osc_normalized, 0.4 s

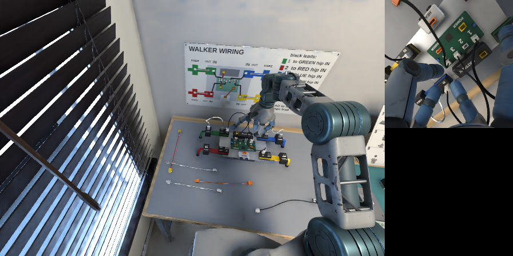R 622 -9 164, 0 0 -100, 100 5 0, 21, tips 0 -24 157, 104 0 152, 0 16 157, -31 0 158. Base. Camera 17 178 806, 65 13 -75, 19 -98 0

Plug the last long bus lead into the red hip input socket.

[0.001, -0.003, 0.064, 0.000, 0.000, 0.000, 0.74, 0.000, 0.000, 0.000, 0.000, 0.000, 0.000, 0.000, 0.000, 0.000, 0.000, 0.000, 0.000, 0.000, 0.000, 0.000]
